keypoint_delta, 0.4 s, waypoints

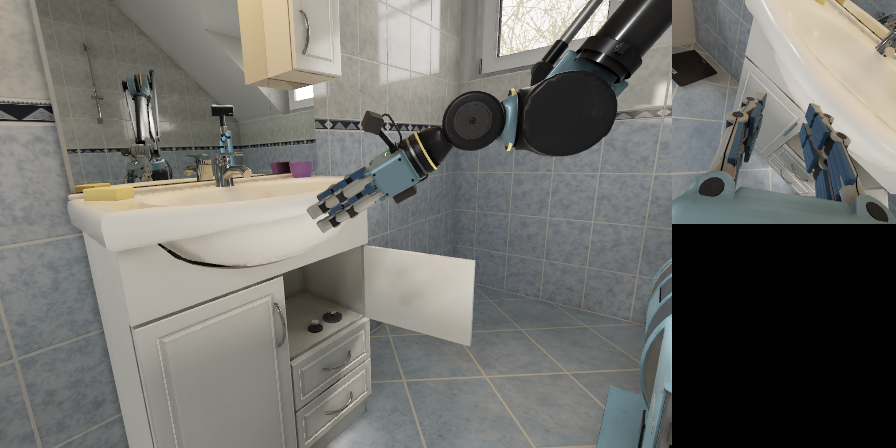R -16 92 550, -82 49 30, 22 -22 95, 51. Camera 532, -1 21 98, 100 4 0

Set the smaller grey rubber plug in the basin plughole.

R521621562515522509528531507
